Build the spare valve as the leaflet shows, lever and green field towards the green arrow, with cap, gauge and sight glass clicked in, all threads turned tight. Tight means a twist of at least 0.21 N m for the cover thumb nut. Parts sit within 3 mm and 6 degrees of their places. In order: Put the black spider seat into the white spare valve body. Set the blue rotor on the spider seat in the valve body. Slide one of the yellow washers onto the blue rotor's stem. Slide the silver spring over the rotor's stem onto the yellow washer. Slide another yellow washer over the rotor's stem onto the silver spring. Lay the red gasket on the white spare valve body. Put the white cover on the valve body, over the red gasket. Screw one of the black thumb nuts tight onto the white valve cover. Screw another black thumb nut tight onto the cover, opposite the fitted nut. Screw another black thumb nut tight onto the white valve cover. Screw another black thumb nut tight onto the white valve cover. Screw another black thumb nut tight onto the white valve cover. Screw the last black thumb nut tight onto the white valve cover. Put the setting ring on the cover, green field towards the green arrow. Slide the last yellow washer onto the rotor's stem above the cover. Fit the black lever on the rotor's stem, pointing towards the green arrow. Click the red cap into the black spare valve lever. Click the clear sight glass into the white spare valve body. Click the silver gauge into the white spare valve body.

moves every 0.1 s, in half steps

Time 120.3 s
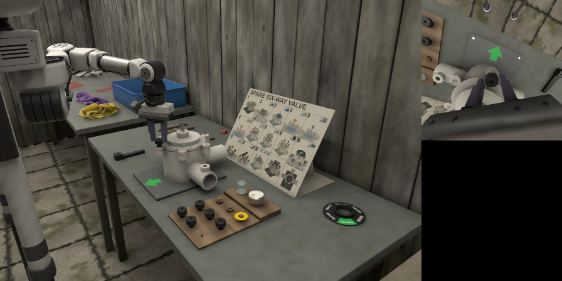C521 R454597506500600500404500527034e371529539

R500500500500382500500
R500498500500380500482
R500500500500380500500
R500500500500388500500
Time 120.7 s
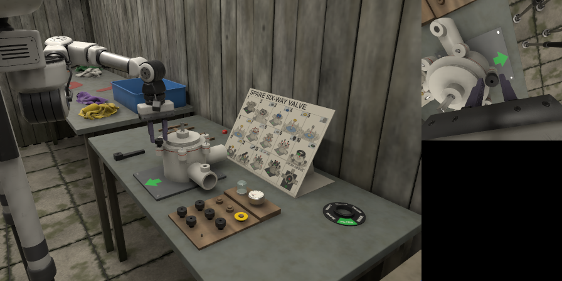C521 R454597506500600500415500447034e371522538

R500500500500428500500
hold
hold
R500500500500500500500
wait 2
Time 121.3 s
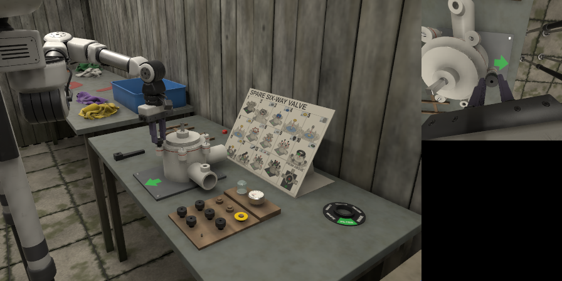C521 R454597506500600500436500423027e371520537

R500500500500546500500e497520505
R500500500500592500500
R500500500500616500500
R500500500500618500500
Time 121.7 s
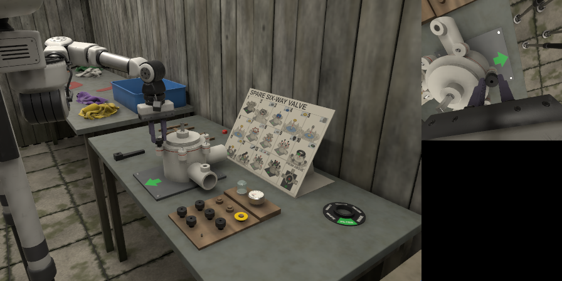C521 R454597506500600500407500463027e371524538

R500500500500620500500
R500500500500620500500
R500500500500618500500
R500500500500618500500e499526504
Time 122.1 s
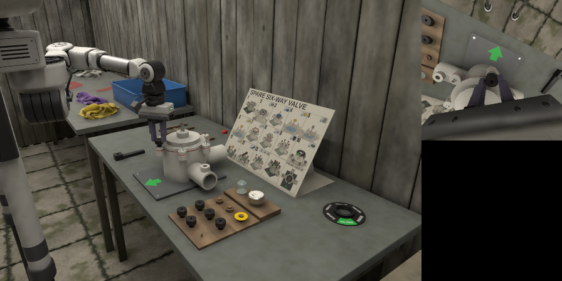C521 R454597506500600500406500535027e370529539

R500500500500620500500
R500500500500620500500
R500500500500618500500
R500500500500618500500
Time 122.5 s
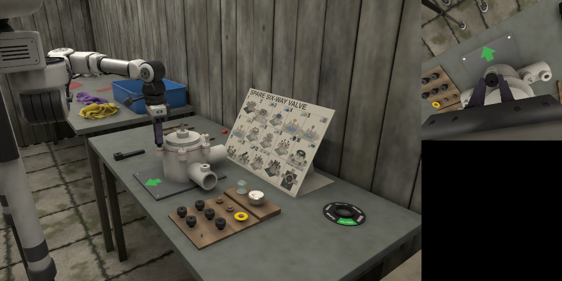C521 R454597506500600500473500596027e370533540

R500500500500620500500
R500500500500620500500
R500498500500618500500e501524504
R500498500500618500500
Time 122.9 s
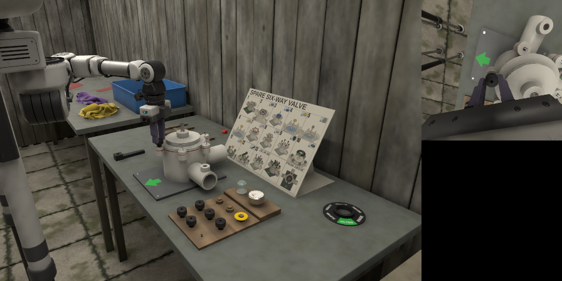C521 R454597506500600500553500585027e370538541

R500498500500620500500
R500498500500620500500
R500498500500620500500
R500500500500620500500
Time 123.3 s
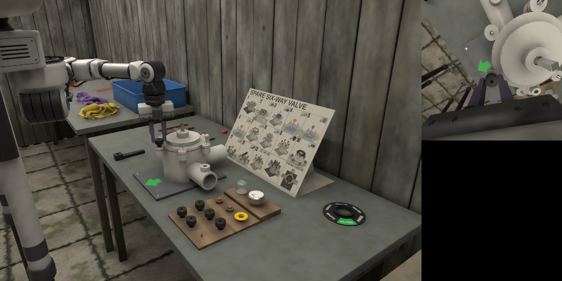C521 R454597506500600500598500518026e371541541

R500500500500620500500
R500500500500622500500
R499500498500624500500
R499500498500616500500
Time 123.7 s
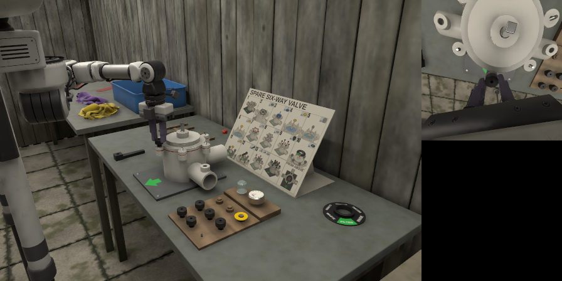C521 R454597506500600500580500440028e371544541

R500500500500576500500
R501500502500532500500
R500500500
hold
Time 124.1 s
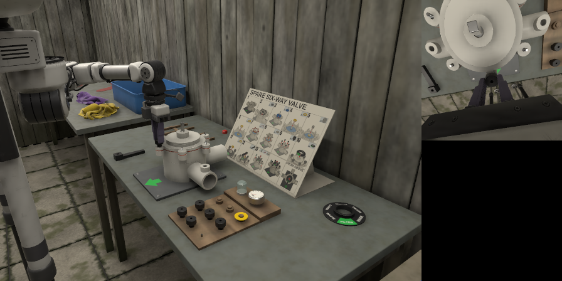C521 R454597506500600500556500417025e371544541

R500500500500510500500
R500500500500548500500e501514502
R500500500500584500500
R500500500500572500500
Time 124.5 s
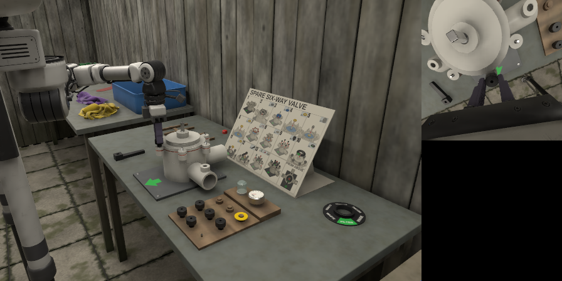C521 R454597506500600500532500405028e371546541

hold
R500500500500510500500
hold
hold
R500500500500502500510
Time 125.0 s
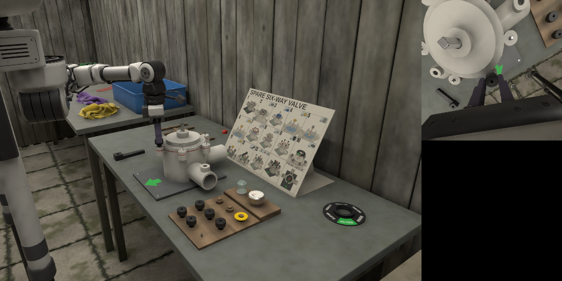C521 R454597506500600500518500402027e371547541

R500500500500502500507
hold
hold
hold
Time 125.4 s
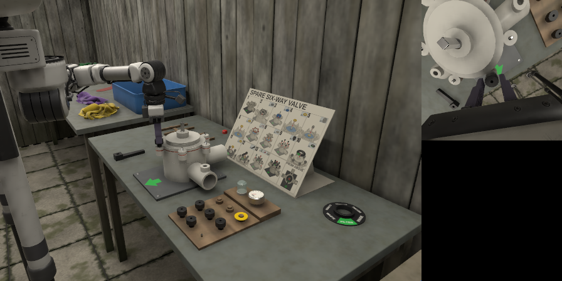C521 R454597506500600500517500401034e371547541

hold
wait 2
R499472498
R504446493500496500506
R519442471502476499500
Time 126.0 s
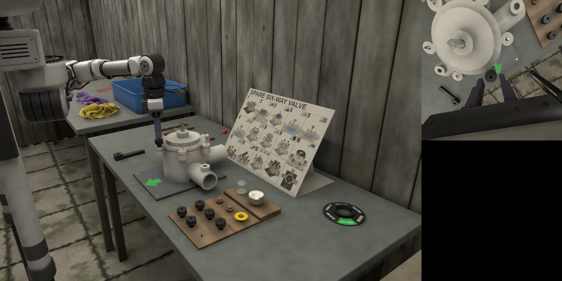C521 R454592506500600500518500402034e372544542

R536460447500454500500
R551488428500440500500
R557514420500434500500
R556534416500430500500
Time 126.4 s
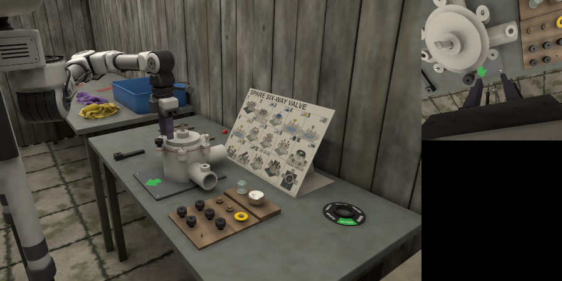C521 R463588493500600501553501415040e389536543

R557542418499430498500
R557544418499430498500
R557546418498430499500
R557546418498430499500
